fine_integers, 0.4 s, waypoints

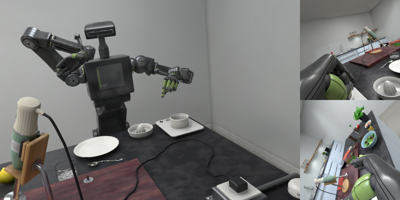R 420 -227 383, 100 -2 -2, -3 -97 -26, 96, tips 15 -12 123, 21 106 124, 4 106 125, -13 107 122, -28 104 102. L 502 174 156, 41 -57 -71, -75 23 -62, 0, tips 21 -44 80, 18 -48 124, 6 -44 74, -10 -40 66, -22 -39 60. Camera 1649 -285 502, -91 31 -28, 35 93 -12
41994,-22740,38260,-21065,3044,-20786,9600,1492,-1201,12307,2112,10562,12425,393,10631,12533,-1256,10666,12164,-2815,10434,10224,50173,17448,15576,-15203,24228,-11682,0,2097,-4435,8007,1758,-4754,12448,595,-4392,7436,-1002,-3987,6596,-2233,-3860,5959

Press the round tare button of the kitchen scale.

41994,-22742,38262,-21049,3050,-20790,9600,1492,-1200,12307,2112,10562,12425,393,10631,12533,-1256,10666,12164,-2815,10434,10224,50217,15480,8461,-12494,24988,-8411,0,2121,-4473,8056,1757,-4734,12460,594,-4370,7457,-1004,-3987,6586,-2231,-3861,5950
